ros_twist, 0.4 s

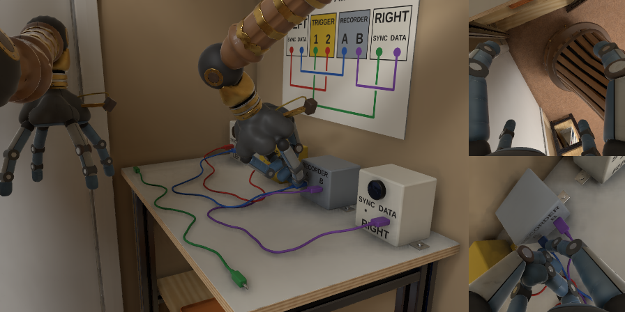R 662 -75 855, 54 -19 -82, -78 27 -57, 0, tips 0 19 150, 11 -1 178, 0 -24 109, -11 -1 179. L 313 248 861, -7 -15 -99, 11 -98 14, 195, tips 0 110 179, 110 0 179, 0 -110 179, -110 0 179. Base. Camera 1 -575 1127, 68 69 -26, 71 -70 0

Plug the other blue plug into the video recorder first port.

right_twist: {linear: {x: 0.002, y: -0.002, z: -0.001}, angular: {x: 0.00, y: 0.00, z: 0.00}}
right_gripper: {position: 0.000}
right_thumb: {thumb_x: 0.000, thumb_y: -0.001, thumb_z: -0.002}
right_index: {index_x: 0.000, index_y: -0.009, index_z: 0.000}
right_middle: {middle_x: 0.000, middle_y: 0.000, middle_z: 0.000}
right_ring: {ring_x: 0.000, ring_y: -0.005, ring_z: 0.000}
left_twist: {linear: {x: 0.000, y: 0.000, z: 0.000}, angular: {x: 0.00, y: 0.00, z: 0.00}}
left_gripper: {position: 0.195}
left_thumb: {thumb_x: 0.000, thumb_y: 0.000, thumb_z: 0.000}
left_index: {index_x: 0.000, index_y: 0.000, index_z: 0.000}
left_middle: {middle_x: 0.000, middle_y: 0.000, middle_z: 0.000}
left_ring: {ring_x: 0.000, ring_y: 0.000, ring_z: 0.000}
cmd_vel: {linear: {x: 0.000, y: 0.000}, angular: {z: 0.000}}
